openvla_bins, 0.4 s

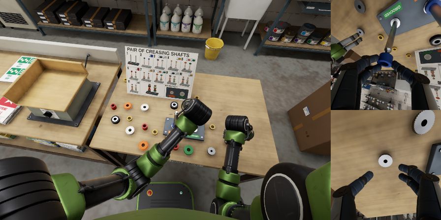R 377 153 816, 4 35 94, -97 -23 12, 56, tips 0 -37 145, 12 36 146, -12 36 146. L 171 13 732, 49 19 85, -69 -50 51, 22, tips 0 19 145, 12 -23 147, -12 -16 146. Base. Head 0 58. Camera 857, 0 -52 -85

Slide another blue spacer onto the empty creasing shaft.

128 128 128 128 128 128 114 128 128 128 128 128 128 128 128 128 127 140 148 129 131 126 13 128 128 128 128 128 128 128 128 128 128 128 128 128 128
